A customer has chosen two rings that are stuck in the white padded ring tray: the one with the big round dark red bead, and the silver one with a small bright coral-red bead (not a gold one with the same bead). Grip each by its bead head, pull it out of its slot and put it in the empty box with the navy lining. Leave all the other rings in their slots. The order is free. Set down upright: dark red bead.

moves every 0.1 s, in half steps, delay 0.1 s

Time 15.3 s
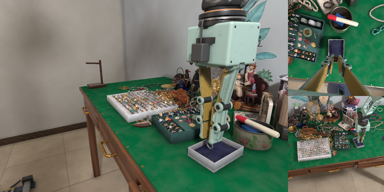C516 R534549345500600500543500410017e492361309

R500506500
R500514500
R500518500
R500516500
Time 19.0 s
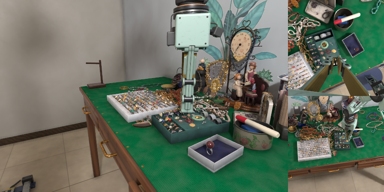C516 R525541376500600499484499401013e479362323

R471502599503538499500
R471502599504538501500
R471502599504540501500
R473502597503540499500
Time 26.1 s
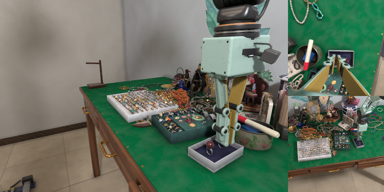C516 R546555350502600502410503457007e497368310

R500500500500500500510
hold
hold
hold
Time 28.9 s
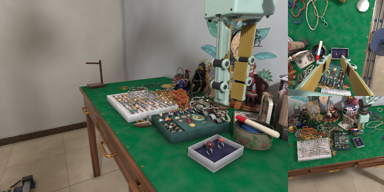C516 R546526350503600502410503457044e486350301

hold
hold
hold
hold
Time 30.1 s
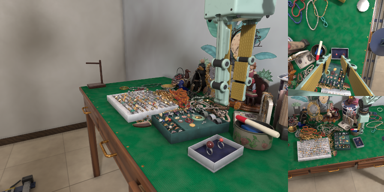C516 R546526350503600502410503457044e486350301

hold
hold
hold
hold
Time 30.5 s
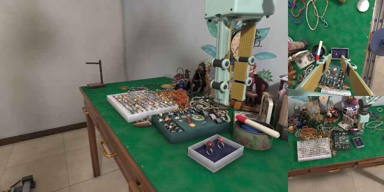C516 R546526350503600502410503457044e486350301

hold
hold
hold
hold
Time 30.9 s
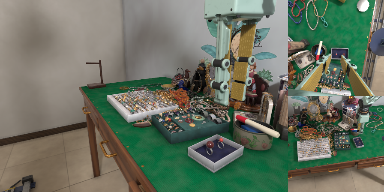C516 R546526350503600502410503457044e486350301

hold
hold
hold
hold
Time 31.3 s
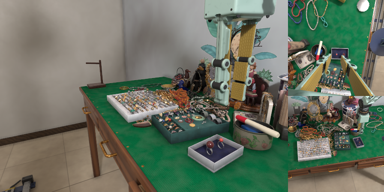C516 R546526350503600502410503457044e486350301

done
